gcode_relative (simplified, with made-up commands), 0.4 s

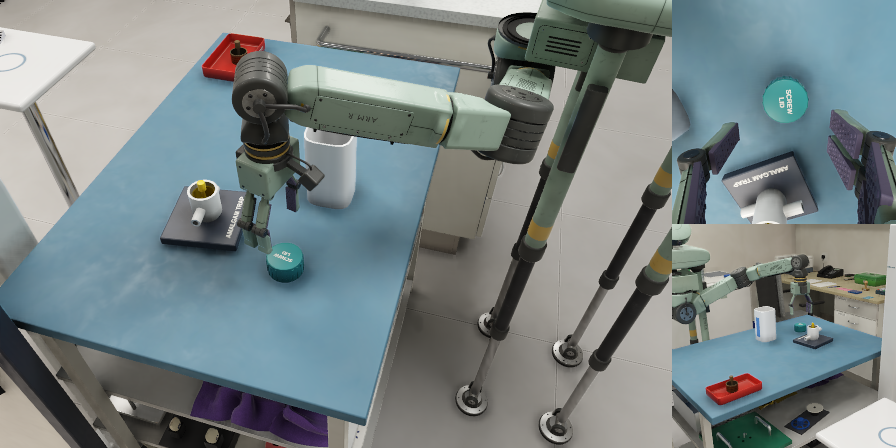R 509 519 107, 0 0 -100, 13 99 0, 84. Base. Camera 183 1042 748, 27 -63 -73, -92 -39 0

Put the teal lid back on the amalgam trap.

G91 G1 X-8.3 Y1.7 Z-27.4 A0.1 B0.1 C5.7 S84.3
